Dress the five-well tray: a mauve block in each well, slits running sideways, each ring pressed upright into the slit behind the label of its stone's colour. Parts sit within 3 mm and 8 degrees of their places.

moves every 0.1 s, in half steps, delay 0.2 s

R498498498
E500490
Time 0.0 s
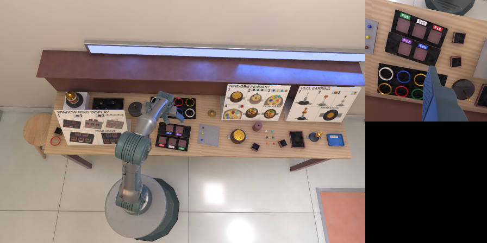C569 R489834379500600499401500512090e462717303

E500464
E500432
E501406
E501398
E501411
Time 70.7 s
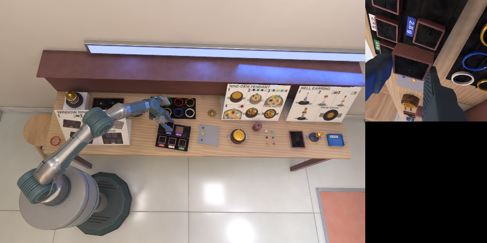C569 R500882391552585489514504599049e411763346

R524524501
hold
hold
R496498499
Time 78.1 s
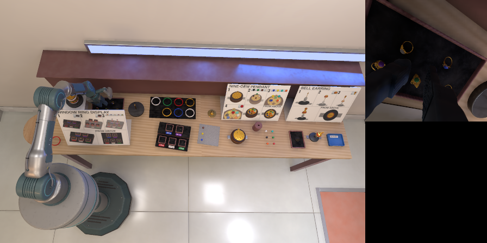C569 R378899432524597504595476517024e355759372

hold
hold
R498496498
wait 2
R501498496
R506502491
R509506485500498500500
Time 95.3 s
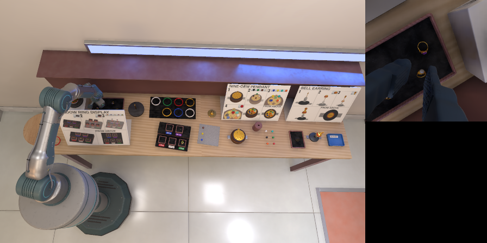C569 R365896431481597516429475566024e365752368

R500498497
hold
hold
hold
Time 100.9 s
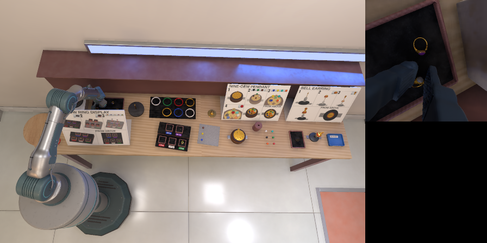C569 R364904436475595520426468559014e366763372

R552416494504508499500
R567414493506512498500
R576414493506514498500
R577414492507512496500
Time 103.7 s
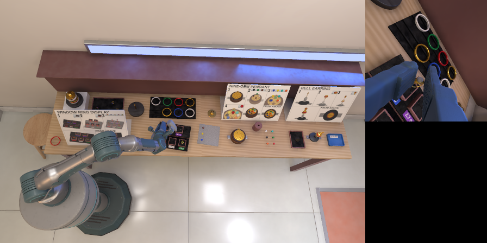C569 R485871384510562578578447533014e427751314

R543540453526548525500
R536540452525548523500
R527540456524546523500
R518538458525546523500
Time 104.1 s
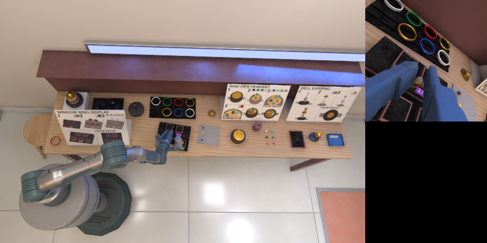C569 R497880374528551581592461493014e434761308

R510534459524548524500
R505532460523548521500
R501528464518542518500
R500522471515532511500
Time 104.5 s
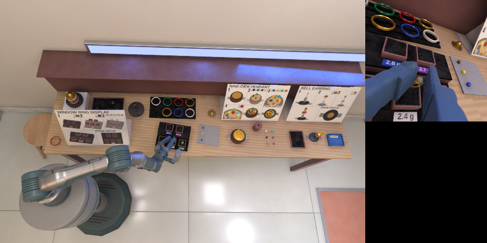C569 R501888364547543577588482456014e437770305

R498512484508518505500
hold
hold
hold
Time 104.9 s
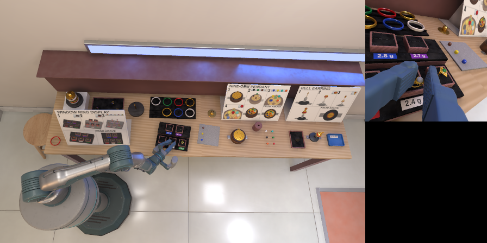C569 R501893360559540570578493438014e438775307

hold
hold
R498496501
hold
R497496499
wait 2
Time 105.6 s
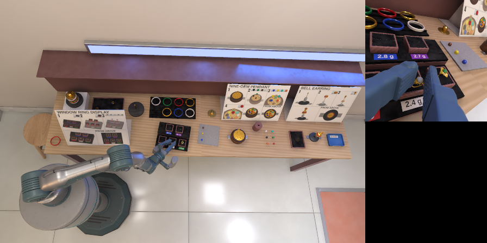C569 R501893360559540570579493439014e438775307

R499498510
R499502519
R499506523
R498506522
R499504514
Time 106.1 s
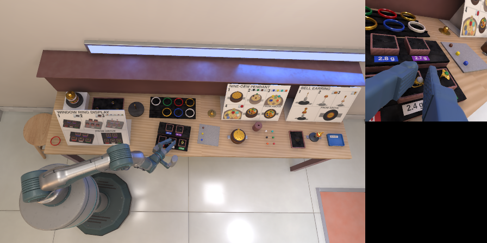C569 R501893362559540570579493439014e437775308

R499504503
R498504497
R498502497
R497500499
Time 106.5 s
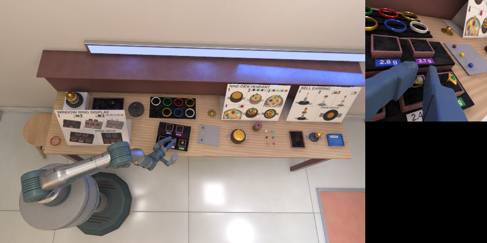C569 R502895365559540570579493439014e437777311

hold
hold
hold
hold
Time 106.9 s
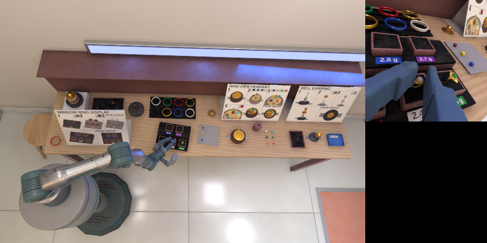C569 R501896365559540570579493439014e437778311

hold
hold
R498496497
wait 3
R499500498
hold
R497500499
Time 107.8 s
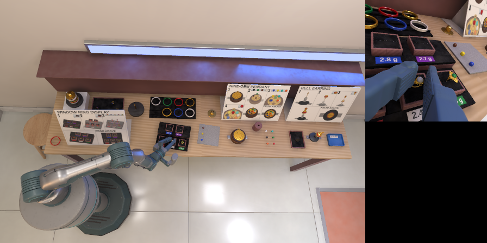C569 R501896365559540570579493439014e437778311

hold
hold
hold
R498498497
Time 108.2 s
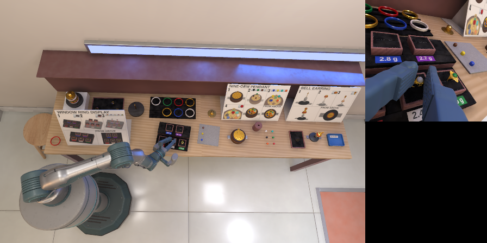C569 R501896365559540570579493439014e437779311

R498500497
R496502497
R496504497498500501500
hold
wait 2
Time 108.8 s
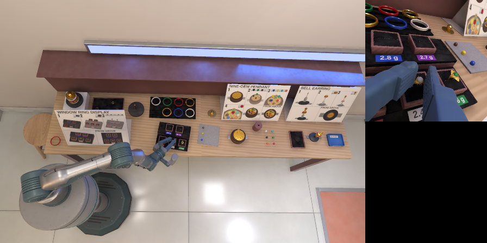C569 R501897365559541570579493439014e437779311

R499498498
R499500498
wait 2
R498498497500500500510
R498496497
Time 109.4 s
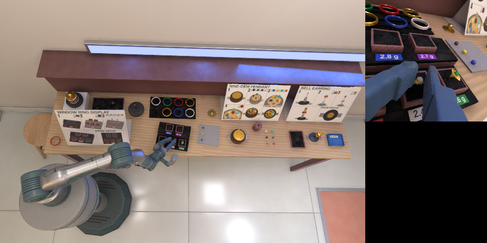C569 R501898365558541570579493439014e437780311

R500494496
R501494497
hold
hold
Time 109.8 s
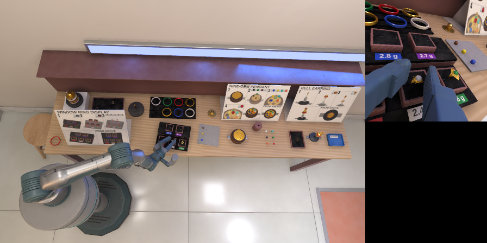C569 R502898365558541570579493439024e437779310

R499496498
hold
R499494498
R499484498
R499472498
R499460498
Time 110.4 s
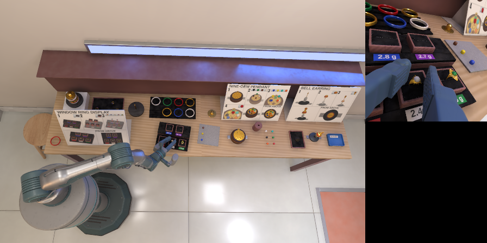C569 R502897365558541570579493439024e437779310

R494452501
R477444515499498507500
R457440533497498515500
R438438549493498520500
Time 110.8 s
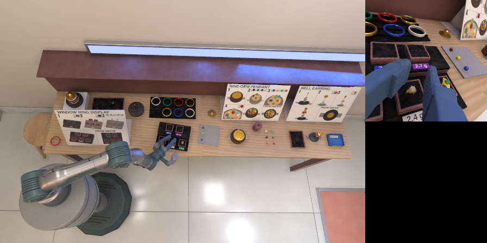C569 R501889365558541570579493439024e436772310

R425440557494498523500
R423440561492498523500
R422442560492498522500
R422442559493498519500
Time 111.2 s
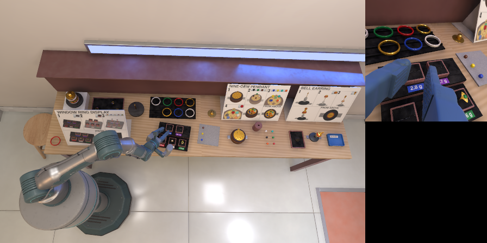C569 R488876376550552569580503440024e428755316

R421444558492498518500
R419446557488498517500
R416448557486498517500
R413452557484500515500
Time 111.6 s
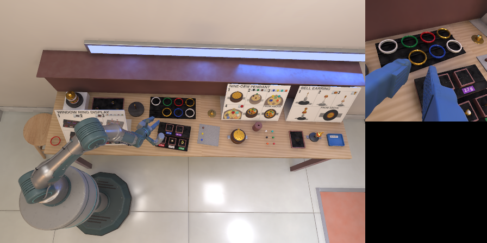C569 R472865389542563565579510440024e414738324

R412456556483500514500
R409462553482500513500
R406466550480500511500
R402472548480498508500
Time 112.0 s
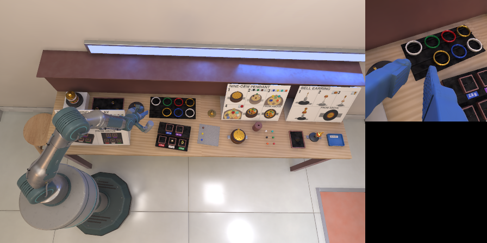C569 R454855401534575557578511438024e398726330

R398480547479494507500
R395490545477492505500
R394500540477490501500
R390508536477488501500
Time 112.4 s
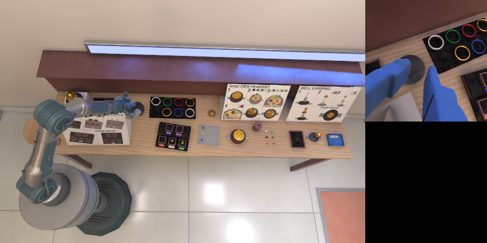C569 R434850412529584545579506438024e383720334

R389516532477486500500
R392528530478488501500
R398538526481492500500
R404550523482496502500
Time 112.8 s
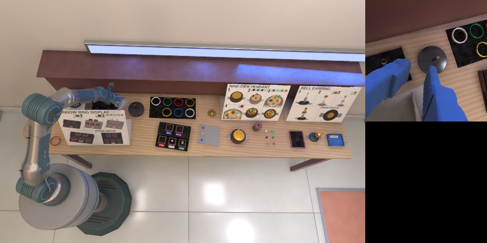C569 R411853421526591532584495445024e371720342

R410560520482500501500
R417572515483502503500
R424580511483502503500
R429584508484502500500
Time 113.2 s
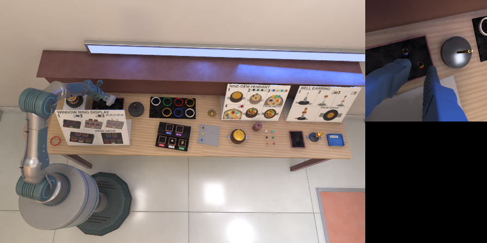C569 R391865426526595520585488448024e361727353

R432584509486502499500
R432582509487502498500
R434580510489502497500
R442570508491502496500
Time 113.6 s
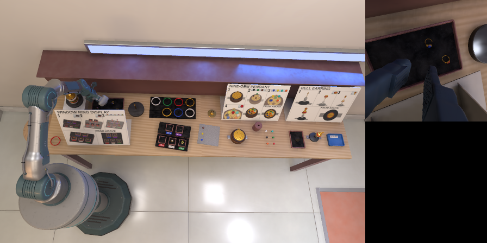C569 R376883429526596507584481448024e353742365

R456554504494500497500
R476526502
R493506500
hold
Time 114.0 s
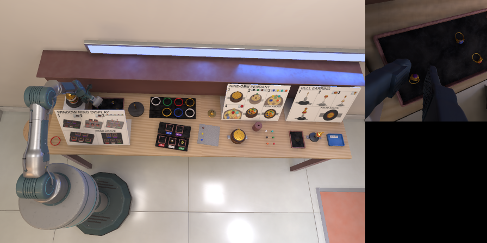C569 R365897430529596501582475449024e345757373

hold
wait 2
R502498499
hold
hold
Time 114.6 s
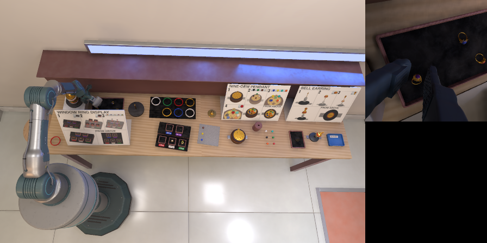C569 R365898430529596501583476449024e344758373

hold
R503504489498502501500
R505512481497502502500
R504522479497502502500
R504524484497500502500
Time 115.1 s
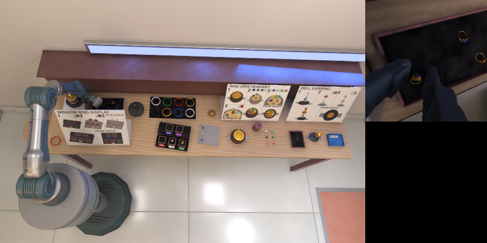C569 R365899429528596500582476449024e345758373

R503522489
R501518495
R499514498
R499508498
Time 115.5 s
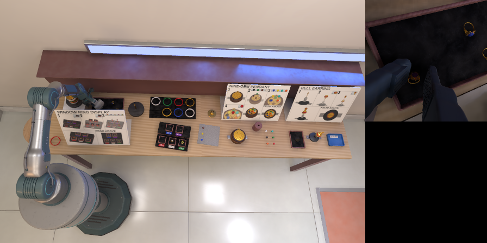C569 R366904427527596498583476449024e346762374

hold
R501500497
hold
hold
R501498497499502498496
